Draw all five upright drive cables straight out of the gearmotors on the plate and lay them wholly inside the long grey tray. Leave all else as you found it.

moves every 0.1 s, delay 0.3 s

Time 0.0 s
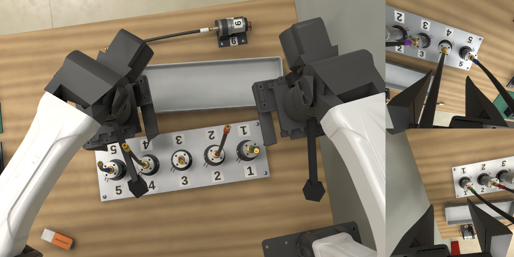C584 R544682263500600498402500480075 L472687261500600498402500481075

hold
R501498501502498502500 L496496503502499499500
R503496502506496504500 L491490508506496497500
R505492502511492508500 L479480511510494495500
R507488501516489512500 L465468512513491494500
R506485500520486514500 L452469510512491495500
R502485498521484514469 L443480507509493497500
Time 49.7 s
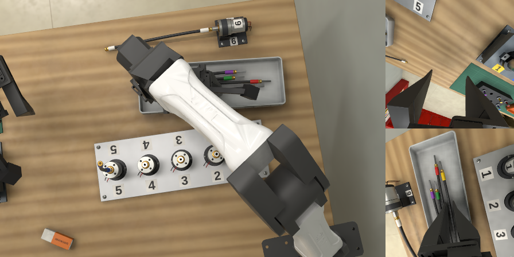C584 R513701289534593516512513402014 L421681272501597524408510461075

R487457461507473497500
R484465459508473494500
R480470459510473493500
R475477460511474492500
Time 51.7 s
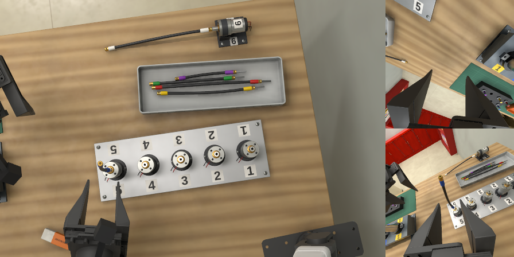C584 R463664244495555583599516495044 L420681272501597524408510461075

hold
hold
hold
hold
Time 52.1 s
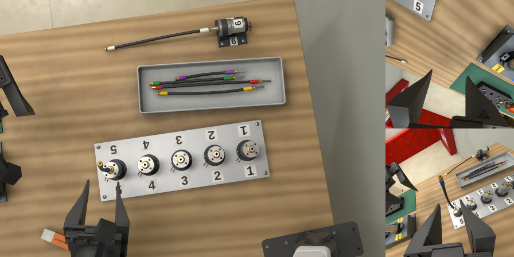C584 R463664244495555583599516495044 L420681272501597524408510461075

hold
hold
hold
hold
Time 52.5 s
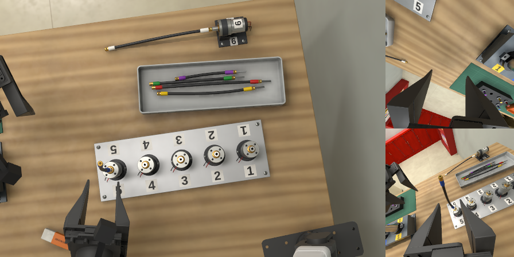C584 R463664244495555583599516495044 L420681272501597524408510461075

hold
hold
hold
R495504505
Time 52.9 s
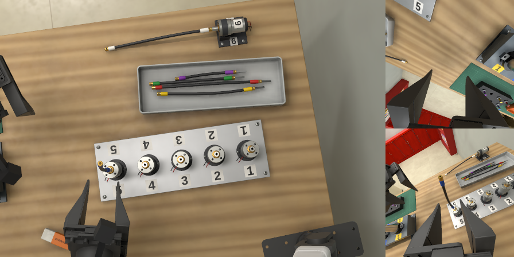C584 R463664244495555583599516495044 L420681272501597524408510461075

R494507512
R495510516502498500500
R498511518
R500506516
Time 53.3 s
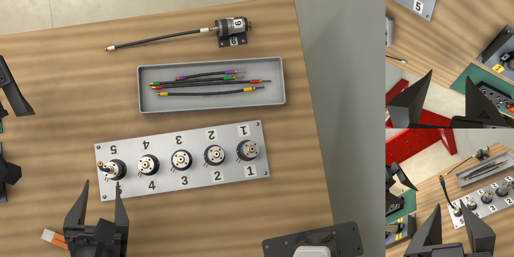C584 R462664245494555583598517496044 L421681272501597524408510461075

R500499512501500502462
R501495508
R502495505
hold
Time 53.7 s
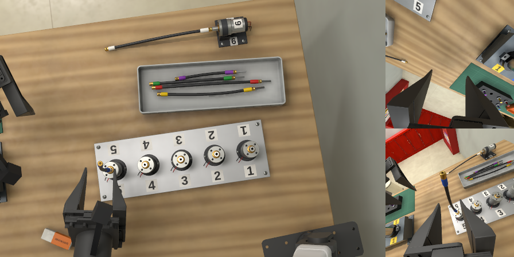C584 R461669251494554584599516497043 L421681272501597524408510461075

R501495503501500501497
hold
hold
R501495502501501502504
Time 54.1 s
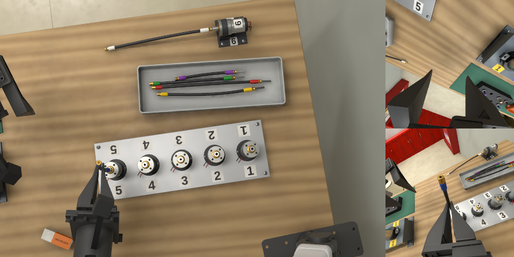C584 R461669252493554584599516497005 L421681272501597524408510461075

hold
R501494503
R500489503
R499482503502500503500
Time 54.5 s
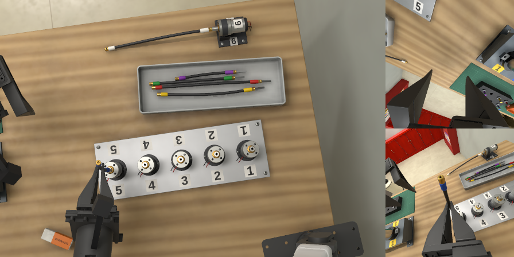C584 R461669252493554584599516497005 L421681272501597524408510461075

R498473503503500504500
R497463504505501506500
R497454505506501508500
R497451505508501508500
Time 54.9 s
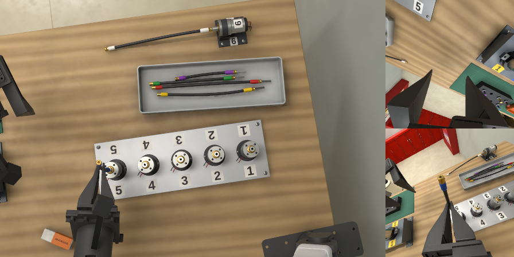C584 R461669252494554584599515497005 L421681272501597524408510461075

R499460503506501506500
R501471503504501504500
R502481502
hold
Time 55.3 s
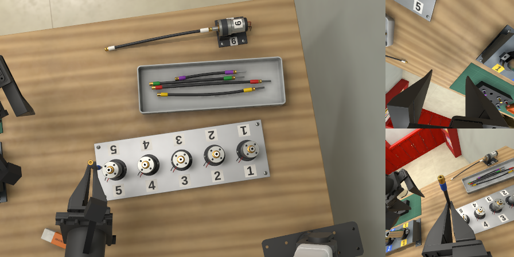C584 R459657252491550586598520498005 L420681272501597524408510461075

hold
hold
hold
hold
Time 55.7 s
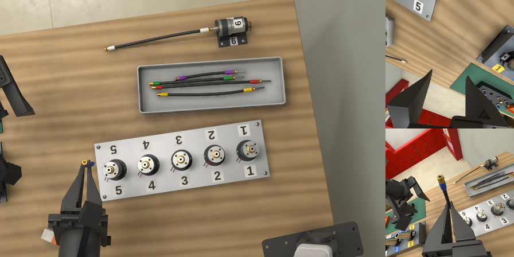C584 R459653252491549587598521498005 L421681272501597524408510461075

hold
hold
hold
hold
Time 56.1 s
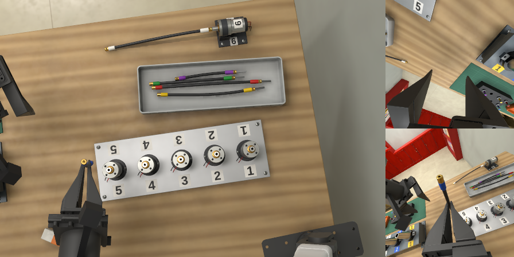C584 R459653253491549587598521498005 L421681272501597524408510461075

hold
hold
hold
hold
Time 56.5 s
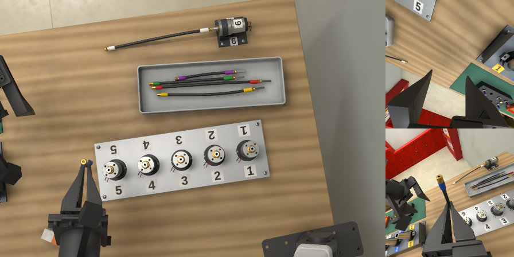C584 R459653253491549587598521498005 L421681272501597524408510461075

hold
hold
R506494506498503505500
R513498512494506508500
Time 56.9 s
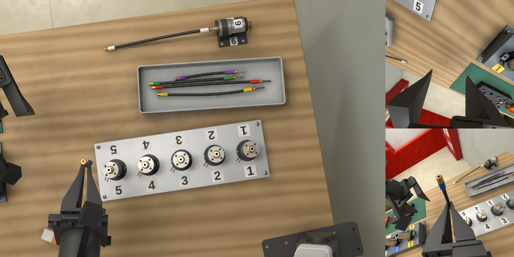C584 R459653253491549587598521498005 L421681272501597524408510461075

R522505521487510513500
R530512528482514516500
R533517531479516517500
R532520530477516517500
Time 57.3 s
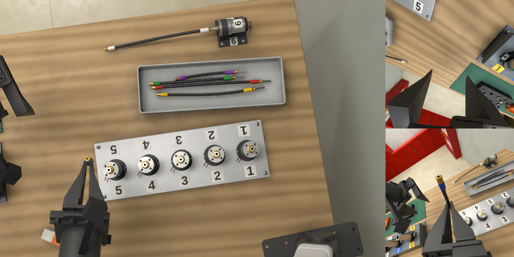C584 R462654255493553584596526492005 L420681272501597524408510461075

R531523526477516517500
R532525523477517517500
R532526521477517517500
R531525520477517517500
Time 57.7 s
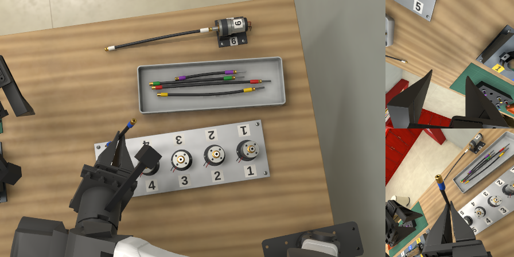C584 R474662267495574567584539463005 L421681272501597524408510461075

R531524518478517517500
R530524516478517517500
R531524516478517517500
R531525517478518518500
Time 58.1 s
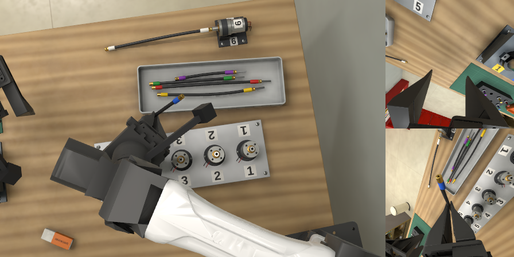C584 R486674275490590542563538433005 L420681272501597524408510461075

R532525516479518518500
R531525515479517517500
R530526513480517517500
R528527512482516516500
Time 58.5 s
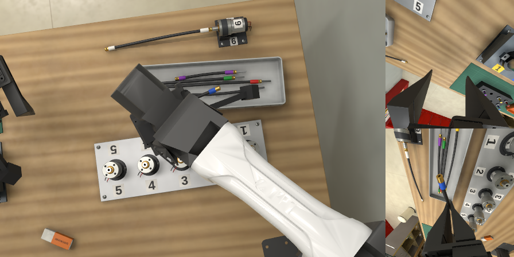C584 R498685282476596517537526411005 L420681272501597524408510461075

R522526508485512511500
R515521505488508507500
R508512502493505504500
hold
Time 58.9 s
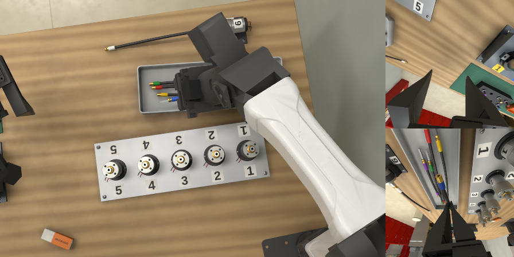C584 R509694287457590502513508401005 L420681272501597524408510461075

R501504499
hold
R500505499
R500515498
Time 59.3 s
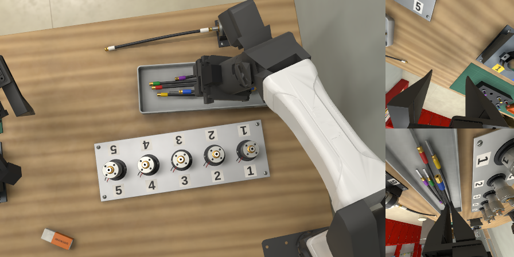C584 R512697288453588498507501400005 L420681272501597524408510461075

R500525498498500501500
R500529498
R500526499
R501520499
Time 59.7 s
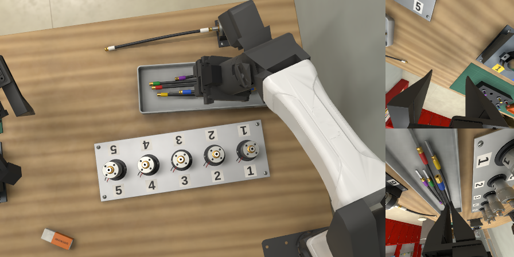C584 R513700288453588498507502400005 L421681272501597524408510461075

R501514499498500501510
R501509498498500500509
hold
hold
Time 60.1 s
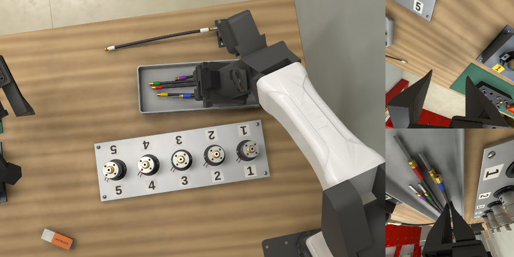C584 R512708288453588497507501400007 L421681272501597524408510461075

hold
hold
hold
hold
